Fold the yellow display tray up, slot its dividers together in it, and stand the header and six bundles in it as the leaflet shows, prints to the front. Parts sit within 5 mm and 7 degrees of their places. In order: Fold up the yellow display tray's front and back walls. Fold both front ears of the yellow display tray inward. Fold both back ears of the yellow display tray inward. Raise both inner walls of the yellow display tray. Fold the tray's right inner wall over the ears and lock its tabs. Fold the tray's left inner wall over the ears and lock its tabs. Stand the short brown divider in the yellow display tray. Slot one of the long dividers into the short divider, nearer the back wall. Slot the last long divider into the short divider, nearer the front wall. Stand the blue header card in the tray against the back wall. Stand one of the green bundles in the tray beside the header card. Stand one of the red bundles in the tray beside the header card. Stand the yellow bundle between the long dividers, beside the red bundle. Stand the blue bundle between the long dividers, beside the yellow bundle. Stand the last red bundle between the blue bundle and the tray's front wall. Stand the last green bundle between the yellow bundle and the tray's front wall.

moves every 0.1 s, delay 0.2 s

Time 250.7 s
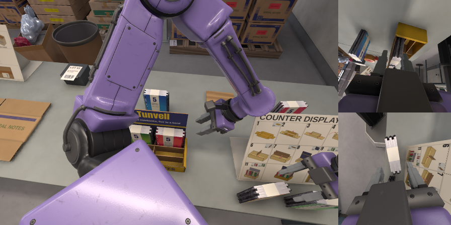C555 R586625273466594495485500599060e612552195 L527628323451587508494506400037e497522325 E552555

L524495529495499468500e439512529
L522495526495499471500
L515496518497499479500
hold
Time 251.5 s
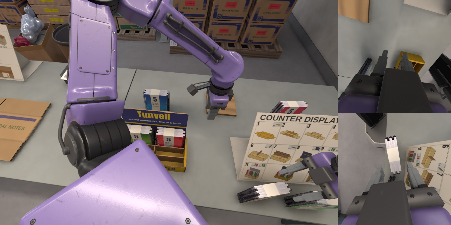C555 R587625273466594495485500599060e612552195 L538625336500600500498500400037e467526339 E552555

L499500500
hold
L499500499
R500499501
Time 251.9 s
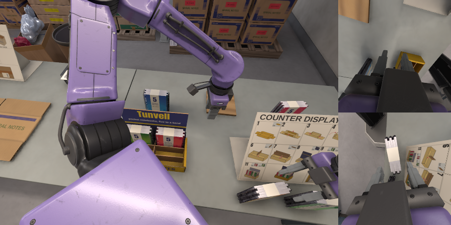C555 R587625273466594495485500599060e612552195 L538625336500600500498500400037e467526339 E552555

R499499501 L499501500
hold
hold
L500500500
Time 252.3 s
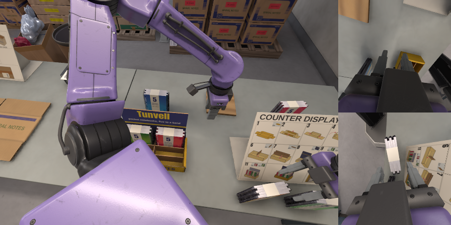C555 R586625273466594495485500599060e612552195 L538625336500600500498500400037e467526339 E552555

hold
R499505499
R496515498
R493523498
R491528498
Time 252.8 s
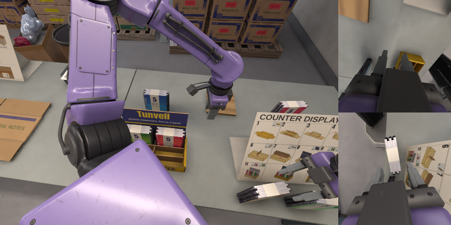C555 R586625273466594495485500599060e612552195 L538625336500600500498500400037e467526339 E552555

R491527498
R492523498
R494516498
hold
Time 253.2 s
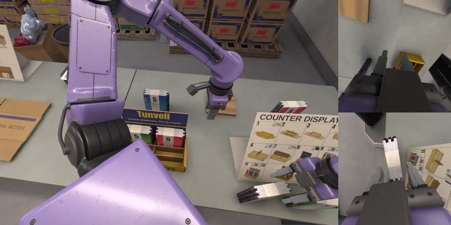C555 R583634272466594494485500599060e612555196 L538625336500600500498500400037e467526339 E552555

hold
hold
hold
R500500500500500500460
R500500500500500500460
